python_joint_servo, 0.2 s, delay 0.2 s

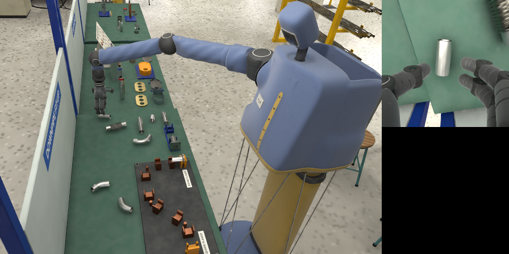R joints 81 56 -97 49 -75 5 12, 814 -788 78, 0 0 -100, 31 95 0, 46, tips 0 -35 176, 15 34 178, -15 34 178. Torso joints 844. Base. Camera 838 941 1240, -28 -75 -60, -95 29 8
arm.servo_j([1.406, 0.981, -1.693, 0.854, -1.311, 0.094, 0.211])
arm.gripper.move(0.046)
arm.move_thumb(0.000, -0.035, 0.176)
arm.move_index(0.015, 0.034, 0.178)
arm.move_middle(-0.015, 0.034, 0.178)
torso.move(0.844)
base.move(0.000, 0.000, 0.000)

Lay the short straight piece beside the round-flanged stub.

arm.servo_j([1.340, 0.962, -1.685, 0.817, -1.255, 0.103, 0.207])
arm.gripper.move(0.047)
arm.move_index(0.015, 0.034, 0.177)
